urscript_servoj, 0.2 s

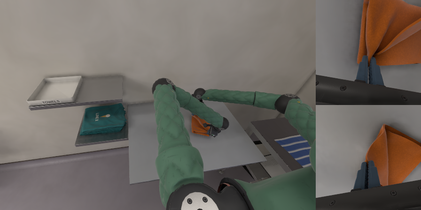R joints 76 28 -95 85 -100 75 38, 844 -66 98, -2 5 -100, 34 -94 -5, 3. L joints 89 3 -126 97 60 -63 -6, 690 -155 36, 36 6 -93, 85 -43 30, 5. Torso joints 831. Base. Camera 31 334 966, 73 -9 -67, -10 -99 2
servoj([1.3214, 0.4945, -1.6627, 1.4751, -1.7432, 1.3068, 0.6638]) # right
rq_move(247) # right
servoj([1.5586, 0.0490, -2.2002, 1.6936, 1.0496, -1.0942, -0.1052]) # left
rq_move(244) # left
set_torso([0.831])
set_base([0.000, 0.000, 0.0000])

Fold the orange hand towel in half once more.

servoj([1.3316, 0.5240, -1.6504, 1.4900, -1.7250, 1.3161, 0.6430]) # right
rq_move(242) # right
servoj([1.5586, 0.0493, -2.2006, 1.6944, 1.0468, -1.0937, -0.1035]) # left
rq_move(255) # left
set_base([0.000, 0.000, 0.0004])
